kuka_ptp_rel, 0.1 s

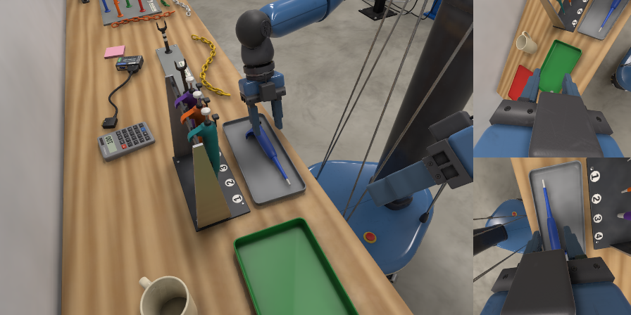R joints -24 8 88 17 -87 -64, 457 21 97, 2 33 -94, 100 -3 0, 46. L joints 45 0 121 41 -103 -109, 443 373 269, 59 -33 -74, -81 -27 -52, 46. Torso joints 801. Base. Camera 687 537 607, -18 -65 -74, -93 35 -8

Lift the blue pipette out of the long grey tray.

R: PTP_REL {A1 -0.11, A2 0.34, A3 -3.36, A4 0.11, A5 2.90, A6 -0.79}
R: GRIP(39.3)
L: PTP_REL {A1 -0.01, A2 0.03, A3 -0.06, A4 -0.01, A5 0.02, A6 -0.01}
